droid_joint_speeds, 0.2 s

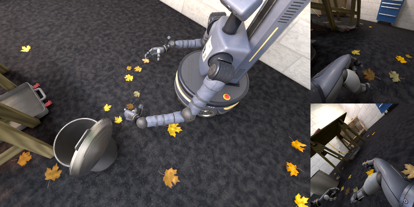R joints -9 30 -10 107 92 -24 20, 492 -144 194, 24 96 -15, 97 -25 -5, 96, tips 15 -12 123, 21 106 124, 4 106 125, -13 107 122, -28 104 102. L joints 14 22 12 70 70 -61 -13, 577 311 75, 8 -71 -70, -100 -8 -4, 35, tips 15 -12 124, 15 -81 125, 6 -44 74, -10 -40 66, -22 -39 60. Torso joints 13. Camera 350 771 1079, 4 -47 -88, -99 -16 3

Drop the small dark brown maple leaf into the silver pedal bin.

[0.00, 0.00, 0.00, 0.00, 0.00, 0.00, 0.00, 0.00, 0.000, 0.000, 0.000, 0.000, 0.000, 0.000, 0.000, 0.000, 0.000, 0.000, 0.000, 0.000, 0.000, 0.000, 0.000, 0.07, -0.01, -0.05, -0.17, 0.02, -0.02, -0.15, 0.63, 0.000, 0.000, 0.000, 0.000, 0.000, 0.000, 0.000, 0.000, 0.000, 0.000, 0.000, 0.000, 0.000, 0.000, 0.000, 0.000]
